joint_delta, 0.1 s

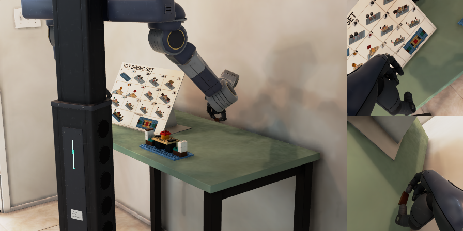R joints 31 46 -57 58 60 -54 -62, 630 -168 815, 24 -12 -96, 46 89 0, 16, tips 17 25 106, 17 67 108, 6 44 67, -10 41 60, -21 41 55. L joints 22 7 15 113 35 -104 -59, 381 290 888, 0 0 -100, -82 57 0, 25, tips 16 -19 106, 17 -75 108, 6 -43 74, -10 -40 66, -21 -39 60. Torso joints 608. Base. Camera -1490 -1035 1413, 86 44 -24, 45 -89 -1

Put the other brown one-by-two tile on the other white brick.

R555489474557551424422497t500502499i500497499m500500500r500500500l500500499 L500500500500500501500501t500500501i500500500m500500500r500500500l500500500 B500500500
